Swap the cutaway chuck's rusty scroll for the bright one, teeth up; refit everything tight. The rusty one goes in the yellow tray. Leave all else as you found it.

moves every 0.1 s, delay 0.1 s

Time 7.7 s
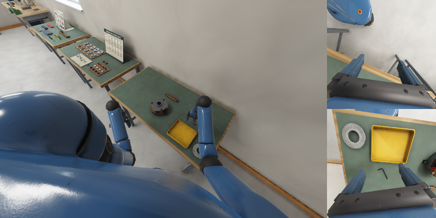C555 R556678344500600500409500540094e555643268 L424693350500600500409500540094e451655277

hold
R500497500 L500498500
R500493500e500493500 L500493500e500494500
R500491500e500490499 L500490500e500489500
R500494499e500492499 L500493500e500492499
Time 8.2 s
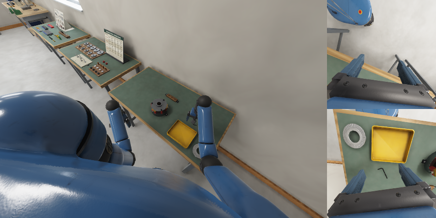C555 R556677344500600500409500540094e555644268 L424693350500600500409500540094e451656277

R500498499
L500500499
hold
hold
hold
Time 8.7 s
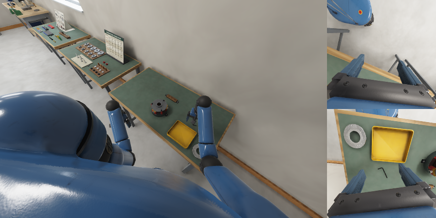C555 R556678344500600500409500540094e555643268 L424693349500600500409500541094e451655277

hold
hold
B502505498
B504513495
B507521492
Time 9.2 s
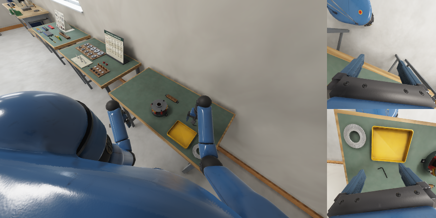C555 R556678344500600500409500540094e555643268 L423693350500600500409500540094e451655277

B509529490
B512536487
B514543484
B517549481
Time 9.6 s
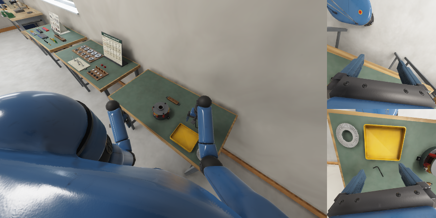C555 R556678344500600500409500540094e556643267 L424693350500600500409500540094e453655276

B518553480
B520557478
B521560477
B522563476
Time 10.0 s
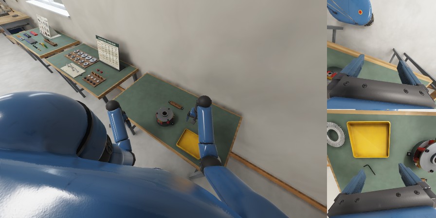C555 R556678344500600500409500540094e557643266 L424693350500600500409500540094e453655275

B522564476
B522565476
B522564476
B521562476
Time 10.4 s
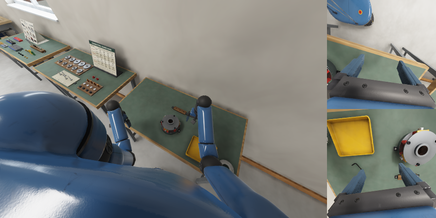C555 R556678344500600500409500540094e558643266 L424693349500600500409500540094e454655274

B520558477
B518555479
B517550481
B515544483
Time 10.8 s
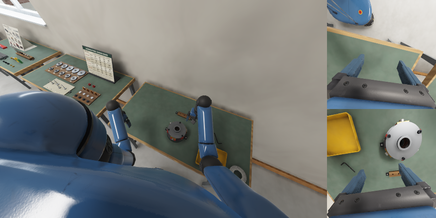C555 R556678344500600500409500540094e557643266 L424693349500600500409500540094e454655274

B513538486
B510532488
B508524491
B505516494
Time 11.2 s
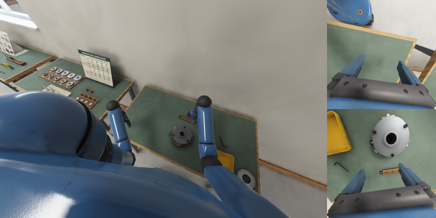C555 R556678344500600500409500540094e557643266 L424693349500600500409500540094e453655275

B502508497
hold
hold
hold
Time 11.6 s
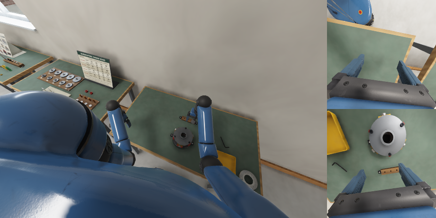C555 R556678344500600500409500540094e555643267 L424693349500600500409500540094e452655277

hold
hold
R499501501
R504505500500499500500
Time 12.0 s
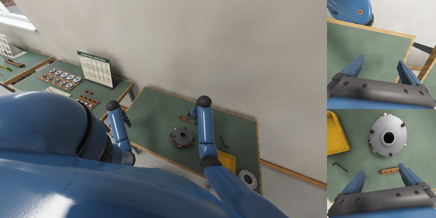C555 R556678344500600500409500540094e555643268 L424693349500600500409500540094e451655277

R510511498500498500500
R519521496500496500500
R528530495500494500495
R536535495500492500500
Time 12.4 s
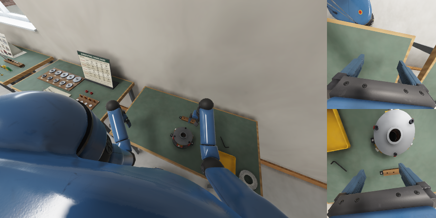C555 R562685343500600500407500536094e557644266 L424693350500600500409500540094e451655277

R541535495500490500485
R545531495500490500500
R549526494500489500475
R551522493501488499500
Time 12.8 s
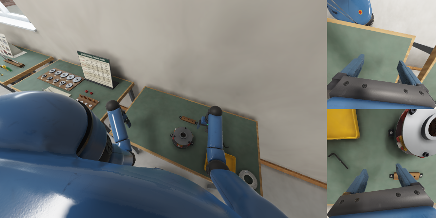C555 R581700340499600499402500522073e563645263 L424693349500600500409500540094e451655277

R552519493501488499487
R553518493500489499500
R552517494500489499490
R548516494500489500500
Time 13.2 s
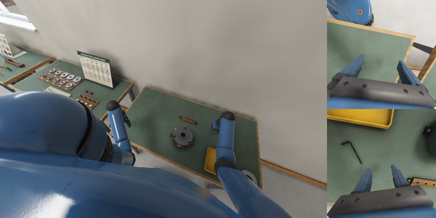C555 R605709337500600499400500504048e571643264 L424693350500600500409500540094e451655277

R542514495500490500500
R529511497500493499500
R516508498501496499500
R506504499
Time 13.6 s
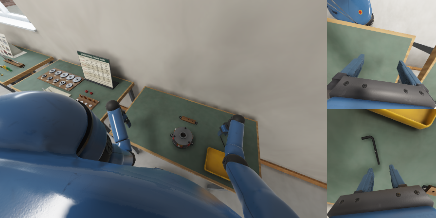C555 R620715335500600499400500491045e581638268 L424693349500600500409500540094e451655277

R501501499500500500497
hold
hold
hold
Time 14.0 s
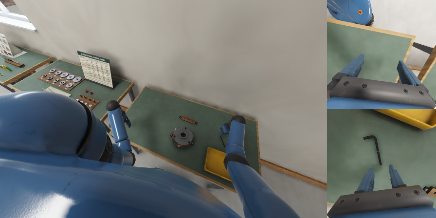C555 R622716335500600500400500490042e582638268 L424693349500600500409500540094e451655277

hold
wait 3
R500499499
hold
hold
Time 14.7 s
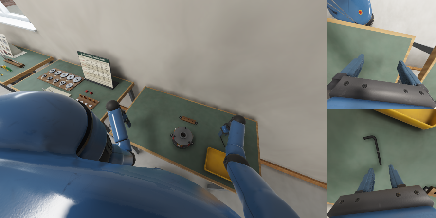C555 R621716335500600500400500490042e582638268 L424693349500600500409500540094e451655277

hold
R501505498500500500493
R501510495500500500480
R502515493
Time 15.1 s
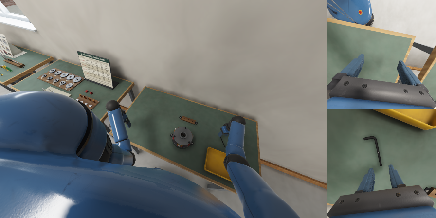C555 R622717334500600500400500490042e582638268 L424693349500600500409500540094e451655277

R502519492500500500484
R501517495
R500512498
R500509499
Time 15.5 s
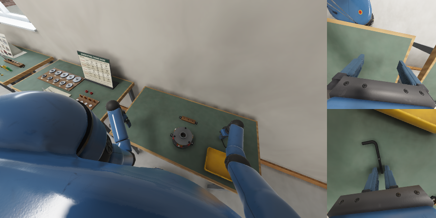C555 R622725332500600500400500490021e583638268 L424693349500600500409500540094e451655277

R500508500
R500504500
R500503500500500500480
hold
